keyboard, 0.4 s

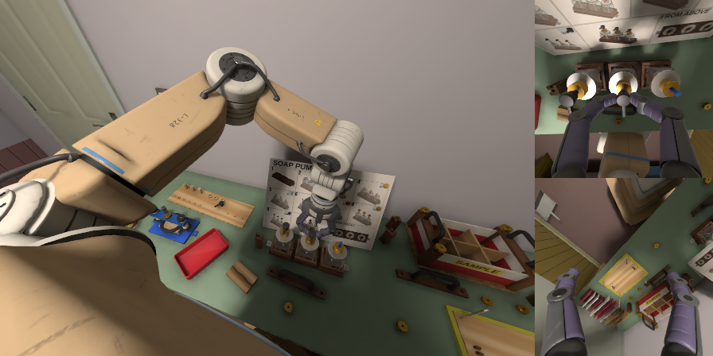R 407 266 -69, 0 100 0, -38 0 92, 126, tips 0 -74 146, 0 74 147. L 134 474 283, 1 100 1, 95 -1 -31, 13, tips 0 15 144, 0 -15 144. Base. Head 38 42. Camera 621, 0 67 74, 100 0 0

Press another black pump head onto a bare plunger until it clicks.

L> d1 r6 w3 x13
